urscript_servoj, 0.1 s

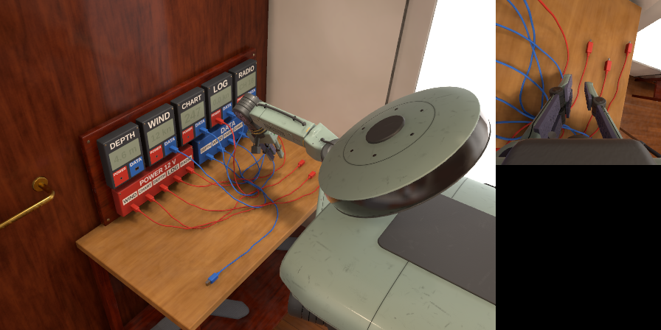R joints 71 105 -99 68 79 -93 68, 693 -500 908, -13 -46 -88, -94 -21 25, 20. Torso joints 620. Base. Camera -33 556 1832, 50 -62 -61, -78 -63 0
servoj([1.2477, 1.8317, -1.7210, 1.1807, 1.3774, -1.6273, 1.1954])
rq_move(212)
set_torso([0.620])
set_base([0.000, 0.000, 0.0000])

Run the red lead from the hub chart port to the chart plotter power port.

servoj([1.2837, 1.7663, -1.6592, 0.9964, 1.4408, -1.5658, 1.1471])
set_torso([0.621])
set_base([0.000, 0.000, 0.0001])
